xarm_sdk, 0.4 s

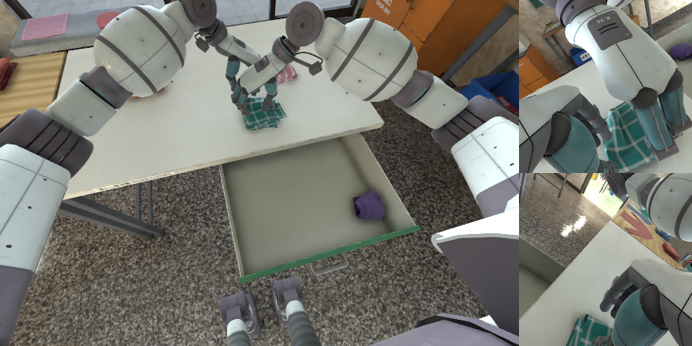R 654 -125 874, 4 5 -100, 1 100 5, 40, tips 21 28 153, 30 88 154, 6 89 154. L 741 -113 873, -10 7 -99, 1 100 7, 32, tips 21 -32 153, 30 -84 155, 5 -85 154. Base. Head -15 64. Camera 201 -16 1354, 42 -11 -90, -26 -97 0
right.set_servo_cartesian([653.7, -125.0, 874.1, 177.2, 2.4, 179.5])
right.set_gripper_position(286)
right.move_thumb(21.2, 27.8, 153.5)
right.move_index(29.8, 88.1, 154.4)
right.move_middle(5.7, 88.5, 154.3)
left.set_servo_cartesian([740.6, -112.9, 872.9, 176.2, -6.0, 179.6])
left.set_gripper_position(228)
left.move_thumb(21.2, -32.0, 153.2)
left.move_index(29.7, -84.1, 154.7)
left.move_middle(5.4, -84.6, 154.1)
base.move(0.0, 0.0, 0.0)
head.move(-15.1, 63.9)

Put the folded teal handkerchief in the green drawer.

right.set_servo_cartesian([655.5, -99.7, 859.1, 181.8, 0.3, 179.8])
right.set_gripper_position(289)
right.move_thumb(21.4, 28.1, 153.5)
right.move_index(29.8, 88.2, 154.4)
right.move_middle(5.8, 88.6, 154.3)
left.set_servo_cartesian([732.7, -94.7, 857.9, 181.6, -8.0, 179.3])
left.move_thumb(21.4, -32.0, 153.2)
left.move_index(29.7, -84.0, 154.0)
left.move_middle(5.4, -84.7, 154.1)
head.move(-15.0, 63.8)
